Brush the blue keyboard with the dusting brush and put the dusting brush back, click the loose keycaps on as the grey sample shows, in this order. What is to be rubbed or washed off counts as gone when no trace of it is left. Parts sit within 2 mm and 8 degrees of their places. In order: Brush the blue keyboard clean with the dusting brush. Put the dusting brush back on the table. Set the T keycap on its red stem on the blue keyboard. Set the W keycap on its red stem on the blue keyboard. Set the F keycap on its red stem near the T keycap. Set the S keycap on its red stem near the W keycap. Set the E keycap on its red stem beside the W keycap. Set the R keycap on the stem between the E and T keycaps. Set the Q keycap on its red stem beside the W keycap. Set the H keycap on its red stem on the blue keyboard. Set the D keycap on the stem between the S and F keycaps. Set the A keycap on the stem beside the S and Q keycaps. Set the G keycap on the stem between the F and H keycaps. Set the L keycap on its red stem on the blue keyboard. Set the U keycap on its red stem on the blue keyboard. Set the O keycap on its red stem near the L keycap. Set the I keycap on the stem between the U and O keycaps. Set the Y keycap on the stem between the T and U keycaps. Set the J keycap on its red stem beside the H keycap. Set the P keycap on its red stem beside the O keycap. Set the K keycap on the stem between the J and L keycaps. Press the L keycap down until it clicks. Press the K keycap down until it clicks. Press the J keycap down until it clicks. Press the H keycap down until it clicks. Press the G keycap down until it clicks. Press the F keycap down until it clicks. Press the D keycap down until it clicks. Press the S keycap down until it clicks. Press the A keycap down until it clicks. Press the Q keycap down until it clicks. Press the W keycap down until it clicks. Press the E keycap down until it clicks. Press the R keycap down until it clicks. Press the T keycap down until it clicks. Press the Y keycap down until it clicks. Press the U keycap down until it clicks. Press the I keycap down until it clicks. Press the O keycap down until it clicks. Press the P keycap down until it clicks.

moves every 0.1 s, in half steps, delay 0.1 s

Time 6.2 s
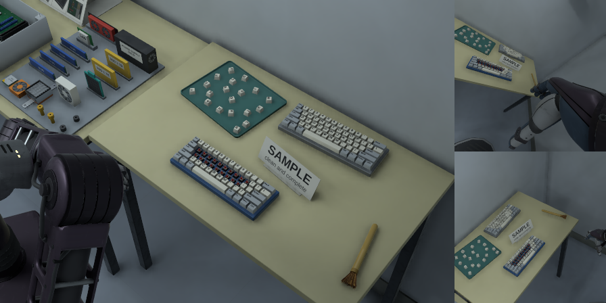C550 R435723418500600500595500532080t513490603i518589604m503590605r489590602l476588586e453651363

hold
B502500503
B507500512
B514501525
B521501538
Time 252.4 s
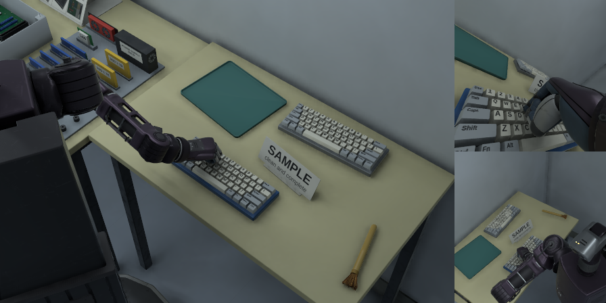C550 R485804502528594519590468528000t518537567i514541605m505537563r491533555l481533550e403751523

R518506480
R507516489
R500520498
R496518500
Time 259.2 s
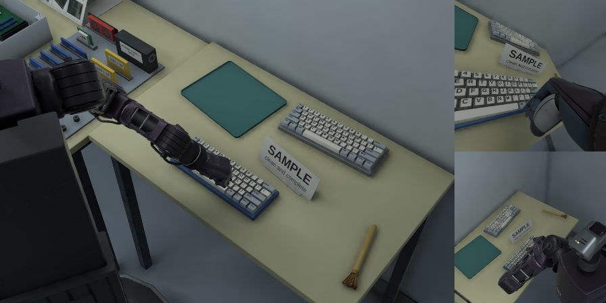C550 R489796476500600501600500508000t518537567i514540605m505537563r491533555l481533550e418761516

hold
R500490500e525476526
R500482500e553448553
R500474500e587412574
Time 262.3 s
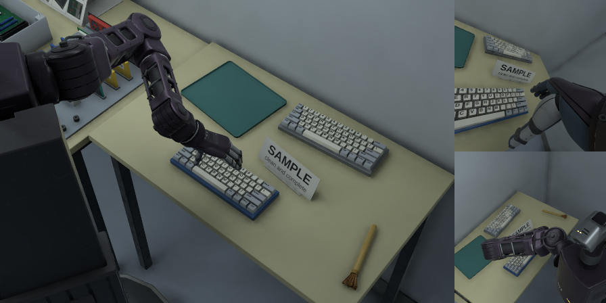C550 R490774476500600500600500507080t513490603i518589604m503589606r489590602l476586587e442723532

R498456500e500454500
R498454498e500454500
R498458498e500454500
R498470498e498462498
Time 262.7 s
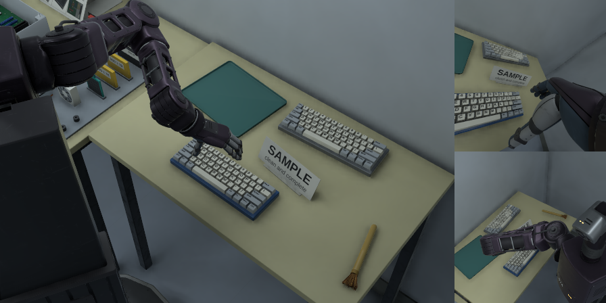C550 R489765476500600500600500507080t513490603i518589604m503589606r489590602l476586587e442714532

R498486500
hold
hold
hold
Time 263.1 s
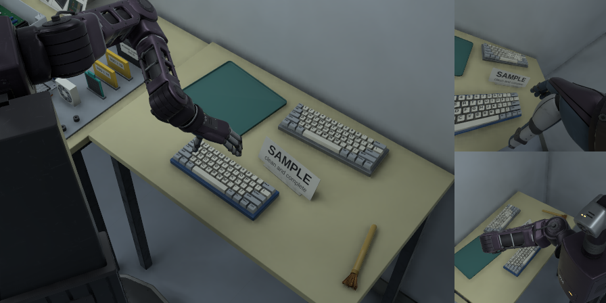C550 R489763476500600500600500508080t513490603i518589604m503589606r489590602l476586587e442711531

hold
hold
R498498498
hold
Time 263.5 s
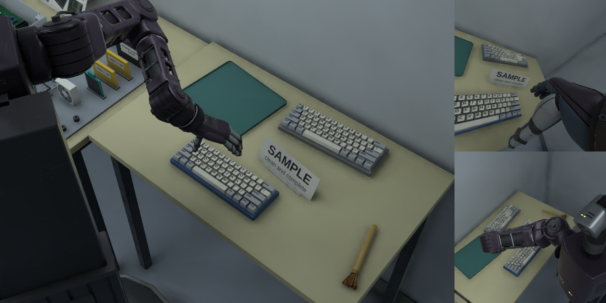C550 R489763476500600500600500508080t513490603i518589604m503589606r489590602l476586587e442711531

hold
hold
hold
hold
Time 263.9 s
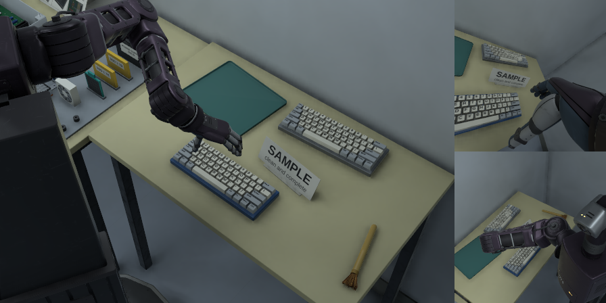C550 R489763476500600500600500508080t513490603i518589604m503589606r489590602l476586587e442711531

done
